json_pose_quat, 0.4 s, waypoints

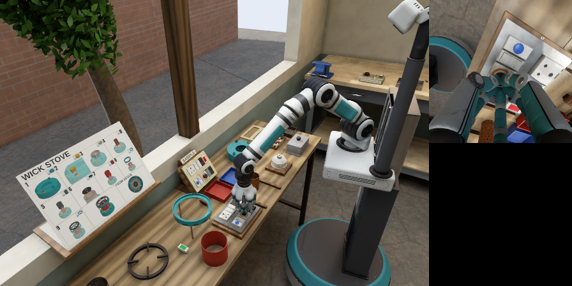R 458 457 81, 0 0 -100, 79 -61 0, 7, tips 0 -12 146, 11 -4 147, 7 9 147, -7 9 147, -11 -4 147. Base. Camera 156 1370 1056, 36 -76 -54, -92 -39 -5
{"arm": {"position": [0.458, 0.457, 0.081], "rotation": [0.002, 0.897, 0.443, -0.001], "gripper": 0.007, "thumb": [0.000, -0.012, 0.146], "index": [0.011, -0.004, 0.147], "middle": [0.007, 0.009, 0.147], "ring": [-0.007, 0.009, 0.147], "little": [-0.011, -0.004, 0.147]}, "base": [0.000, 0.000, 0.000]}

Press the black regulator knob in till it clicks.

{"arm": {"position": [0.458, 0.458, 0.073], "gripper": 0.000, "thumb": [0.000, -0.008, 0.145], "index": [0.006, -0.002, 0.144], "middle": [0.004, 0.005, 0.144], "ring": [-0.003, 0.004, 0.144], "little": [-0.006, -0.002, 0.144]}}
